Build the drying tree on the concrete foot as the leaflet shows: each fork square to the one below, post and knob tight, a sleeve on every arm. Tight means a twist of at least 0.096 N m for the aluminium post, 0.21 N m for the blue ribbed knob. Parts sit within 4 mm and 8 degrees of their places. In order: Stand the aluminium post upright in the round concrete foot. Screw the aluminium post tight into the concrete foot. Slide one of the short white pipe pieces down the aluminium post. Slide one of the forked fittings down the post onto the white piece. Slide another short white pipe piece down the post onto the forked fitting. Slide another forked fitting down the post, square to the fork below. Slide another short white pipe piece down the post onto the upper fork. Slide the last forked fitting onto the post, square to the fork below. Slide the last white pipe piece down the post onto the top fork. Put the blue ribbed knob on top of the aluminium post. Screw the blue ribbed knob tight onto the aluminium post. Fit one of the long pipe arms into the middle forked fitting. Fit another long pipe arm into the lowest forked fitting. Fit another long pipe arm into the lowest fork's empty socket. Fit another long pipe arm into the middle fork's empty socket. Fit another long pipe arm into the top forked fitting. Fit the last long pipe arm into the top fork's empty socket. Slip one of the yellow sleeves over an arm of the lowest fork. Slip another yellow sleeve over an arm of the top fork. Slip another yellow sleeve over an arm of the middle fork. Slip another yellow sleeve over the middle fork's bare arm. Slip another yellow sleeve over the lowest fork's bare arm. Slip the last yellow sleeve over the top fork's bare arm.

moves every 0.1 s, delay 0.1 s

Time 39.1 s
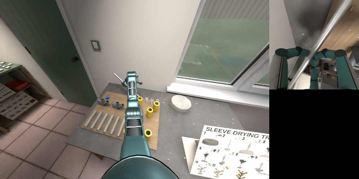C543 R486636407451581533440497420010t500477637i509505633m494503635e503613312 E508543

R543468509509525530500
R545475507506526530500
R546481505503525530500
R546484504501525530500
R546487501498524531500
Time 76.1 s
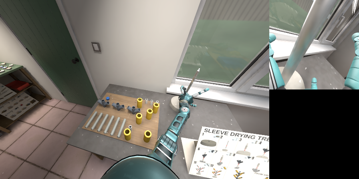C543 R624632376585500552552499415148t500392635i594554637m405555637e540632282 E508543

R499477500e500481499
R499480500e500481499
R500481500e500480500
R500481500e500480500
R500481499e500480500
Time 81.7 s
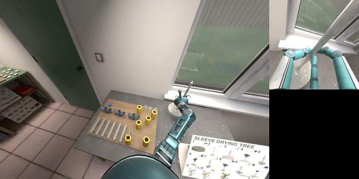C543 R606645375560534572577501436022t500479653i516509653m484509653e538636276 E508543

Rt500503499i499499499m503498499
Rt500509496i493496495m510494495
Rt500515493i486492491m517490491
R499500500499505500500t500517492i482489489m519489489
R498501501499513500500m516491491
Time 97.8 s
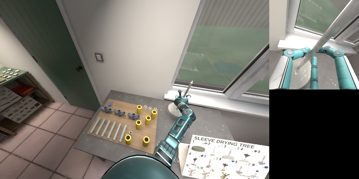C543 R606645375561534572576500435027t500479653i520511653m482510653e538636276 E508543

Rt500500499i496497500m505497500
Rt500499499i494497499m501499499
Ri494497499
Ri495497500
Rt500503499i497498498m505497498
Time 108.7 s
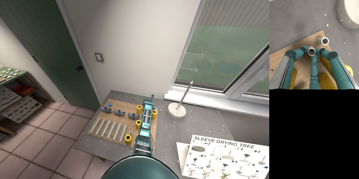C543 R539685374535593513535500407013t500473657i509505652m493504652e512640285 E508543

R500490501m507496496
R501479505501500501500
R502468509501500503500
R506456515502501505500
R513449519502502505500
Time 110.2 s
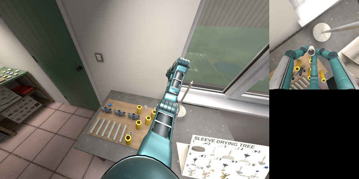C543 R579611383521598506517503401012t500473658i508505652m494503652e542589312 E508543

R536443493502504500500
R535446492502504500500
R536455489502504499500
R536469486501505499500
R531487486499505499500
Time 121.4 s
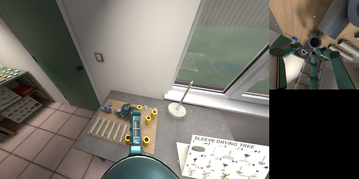C543 R466678359433572518474500403037t500448653i512507652m488507653e501649267 E508543

hold
R500500500
hold
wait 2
Rt500515501i493496499m506496499
Rt500508504
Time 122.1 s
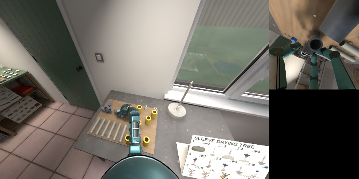C543 R465679360433572518474500403032t500451653i511506652m489506653e501649267 E508543

Rt500508503
Rt500510502
Rt500514500m502499499
Rt500515499
Rt500517497
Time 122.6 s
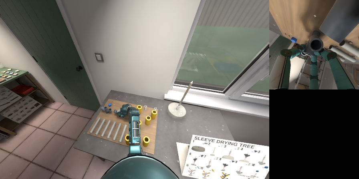C543 R465678360433572518474500403019t500464657i507504653m492504652e501649267 E508543

Ri496498497m504498497
Ri495497496m506497496
Ri493496495m508495495
Ri492495494m509495494
Ri490494494m510494494
R499499499m511494494
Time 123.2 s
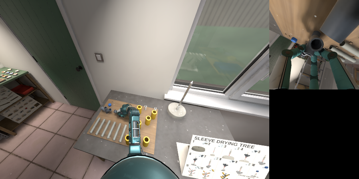C543 R465679360433572519474500403017t500465657i507504651m494504651e501649267 E508543

R499496499
R500490499
R500482500
R500476500
R501470501
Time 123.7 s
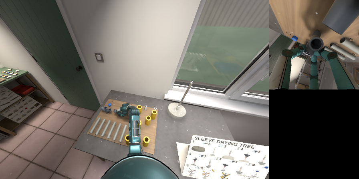C543 R465673360433572518474500403016t500465657i506504651m494503651e501649269 E508543

R504468502
R512467507499501500500i499499500m500500499
R522467512498502500500
R534468516496503501500i497498500
R545468518495504501500i495497499m503498498
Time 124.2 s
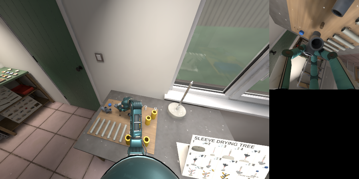C543 R472655363433572519472498404018t500465657i507504652m493504652e505644279 E508543

R552469518495506501500i494496498m505497498
R554470516496507502500i492495496m507496498
R554470515497507501500
R554468514497507501500
R553466513498507500500
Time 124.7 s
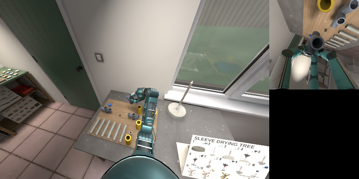C543 R501638372433572521461490409017t500465657i507504653m493504653e519632294 E508543

R552464512499507500500
R552464511499508500500
R552465509498508501500
R553466508498509502500
R555468507499510502500
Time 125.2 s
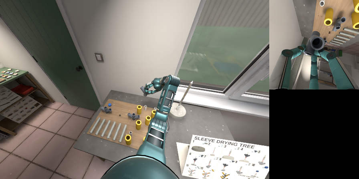C543 R530619379436571528448486416017t500465657i507504653m493504653e536615303 E508543

R556468505500511502500
R555467503501511502500
R552464501503510500500
R550461499503509498500
R548458496503509497500
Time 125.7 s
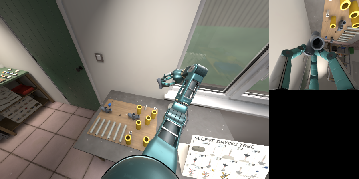C543 R560600381440569541433485427017t500465657i507504653m493504653e552596303 E508543

R547458494503509496500
R548460492502510494500
R549463491501511493500
R548473490499511493500
R547483491497511492500
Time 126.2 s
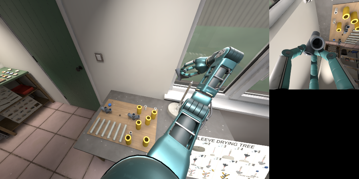C543 R588579377455572553420494440017t500465657i507504653m493504653e563576300 E508543

R537497493496510494500
R525507496497507496500
R513510498498504497500
R504508500
R499505500
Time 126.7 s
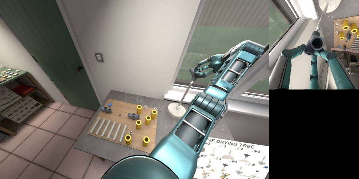C543 R603580374468578554413498451017t500465657i507504653m493504653e565571298 E508543

hold
R499500500
hold
hold
R500502501501500500500
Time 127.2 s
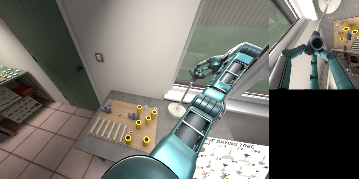C543 R603581375469578554413498451017t500465657i507504653m493504653e565572298 E508543

R499504501501499501500
R499505500501499501500
R500506500
R500510500
R500513500
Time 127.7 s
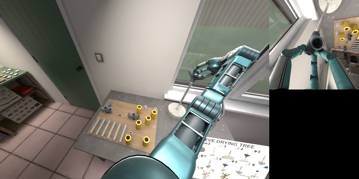C543 R603584375468577554413498450017t500465657i507504653m493504653e565575298 E508543

R500518500
R500522500
R499527500
R499529500
R500530500502500501500
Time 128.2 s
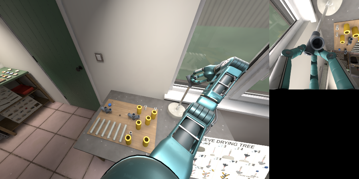C543 R602597375467577554413498450017t500465657i507504653m493504653e564586296 E508543

R500529500503500502500
R500531499504500502500
R500533500505500502500
R500541500503500502500
R500547500502500501500
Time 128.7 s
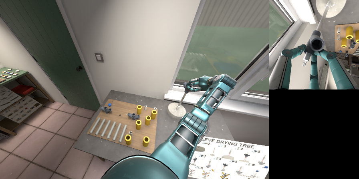C543 R603616375465572559413498450017t500465657i507504653m493504653e562600292 E508543

R500551500
R500552501
R500551501
R499549500
R499547500
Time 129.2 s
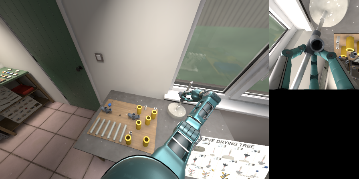C543 R603644375464572560413499450018t500465657i507504653m493504653e558610289 E508543

R500543501
R500534501
R499525500
R499516500
R500511500
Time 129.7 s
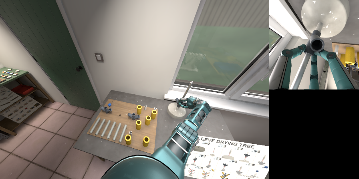C543 R602661375464572560413499450018t500465657i507504653m493504653e558611289 E508543

R500505501
hold
hold
Rt500495499i506503500m494503500
Rt500487499
Rt500487499i506503500m494503500
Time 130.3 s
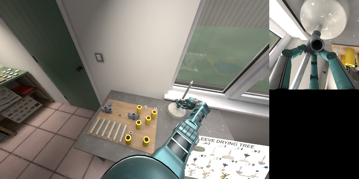C543 R603662375465572560413499450022t500462657i509505652m491505653e558610289 E508543

Rt500485499i506503500m494503500
Rt500489497i506503499m494503499
R500500499t500496497i507504500m493504500
Rt500502497
Rt500504499
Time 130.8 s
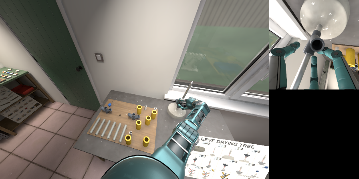C543 R602662375465572560413499450047t500446654i518510652m482510652e558610289 E508543

hold
Rt500502500
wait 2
R502496497
R504491494
R507485488
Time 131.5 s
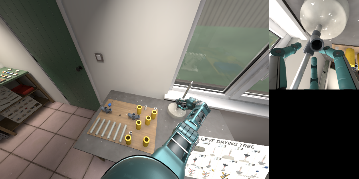C543 R603661374465572560413499450048t500450653i520511653m480512653e558611288 E508543

R509479483500501502500
R507473480500505507500
R501470479500510512500
R494471480501516518500
R487474483501521524500
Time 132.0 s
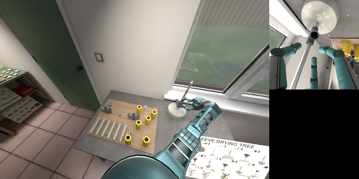C543 R606647364463567565409488461048t500450653i520511653m480512653e558619281 E508543

R482480489500525528500
R479486494500527530500
R476494500501527531500
R475501505502526531500
R474506509502524531500
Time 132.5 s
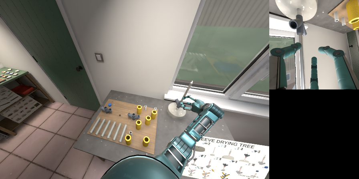C543 R595639361470546583420440504048t500450653i520511653m480512653e549629277 E508543

R474508510503524531500
R475510511504523532500
R475511511504522533500
R475511511502522533500
R476512510501521531500
